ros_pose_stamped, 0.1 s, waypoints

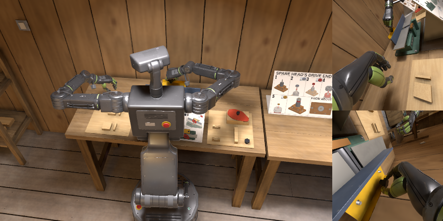R 513 -45 159, 49 12 -86, -11 99 7, 16, tips 15 26 124, 15 68 125, 6 45 63, -10 43 56, -22 42 51. L 401 352 168, 13 -23 -97, -48 84 -26, 24, tips 15 -27 124, 21 -66 126, 5 -66 125, -13 -67 121, -27 -68 110. Base. Camera -1079 -141 1501, 69 6 -72, 5 -100 -3
right_pose: {position: {x: 0.5128, y: -0.0450, z: 0.1595}, orientation: {x: -0.047, y: 0.964, z: 0.048, w: 0.259}}
right_gripper: {position: 0.0158}
right_thumb: {thumb_x: 0.0152, thumb_y: 0.0256, thumb_z: 0.1244}
right_index: {index_x: 0.0150, index_y: 0.0679, index_z: 0.1253}
right_middle: {middle_x: 0.0065, middle_y: 0.0448, middle_z: 0.0628}
right_ring: {ring_x: -0.0104, ring_y: 0.0429, ring_z: 0.0559}
right_little: {little_x: -0.0219, little_y: 0.0419, little_z: 0.0507}
left_pose: {position: {x: 0.4015, y: 0.3516, z: 0.1679}, orientation: {x: -0.255, y: 0.958, z: -0.127, w: 0.033}}
left_gripper: {position: 0.0239}
left_thumb: {thumb_x: 0.0152, thumb_y: -0.0271, thumb_z: 0.1238}
left_index: {index_x: 0.0209, index_y: -0.0662, index_z: 0.1257}
left_middle: {middle_x: 0.0045, middle_y: -0.0658, middle_z: 0.1248}
left_ring: {ring_x: -0.0127, ring_y: -0.0667, ring_z: 0.1213}
left_little: {little_x: -0.0273, little_y: -0.0684, little_z: 0.1095}
base: {forward: 0.0000, left: 0.0000, turn_left: 0.000}

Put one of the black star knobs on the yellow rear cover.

right_pose: {position: {x: 0.5115, y: -0.0473, z: 0.1563}, orientation: {x: -0.048, y: 0.954, z: 0.036, w: 0.295}}
right_gripper: {position: 0.0003}
right_thumb: {thumb_x: 0.0155, thumb_y: 0.0326, thumb_z: 0.1231}
right_index: {index_x: 0.0159, index_y: 0.0609, index_z: 0.1238}
right_middle: {middle_x: 0.0065, middle_y: 0.0448, middle_z: 0.0627}
right_ring: {ring_x: -0.0106, ring_y: 0.0432, ring_z: 0.0558}
right_little: {little_x: -0.0212, little_y: 0.0411, little_z: 0.0514}
left_pose: {position: {x: 0.4018, y: 0.3519, z: 0.1677}, orientation: {x: -0.255, y: 0.958, z: -0.127, w: 0.033}}
left_gripper: {position: 0.0250}
left_thumb: {thumb_x: 0.0152, thumb_y: -0.0272, thumb_z: 0.1238}
left_index: {index_x: 0.0201, index_y: -0.0658, index_z: 0.1247}
left_middle: {middle_x: 0.0045, middle_y: -0.0659, middle_z: 0.1248}
left_ring: {ring_x: -0.0128, ring_y: -0.0663, ring_z: 0.1212}
left_little: {little_x: -0.0274, little_y: -0.0685, little_z: 0.1095}
